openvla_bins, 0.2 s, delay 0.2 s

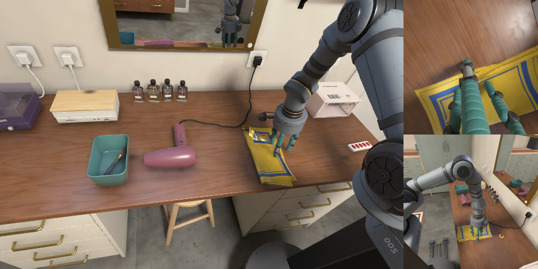R 307 53 839, 7 64 76, 46 66 -59, 59. Base. Camera 645, 11 -66 -74

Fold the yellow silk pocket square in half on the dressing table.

131 126 132 127 128 128 235 128 128 128
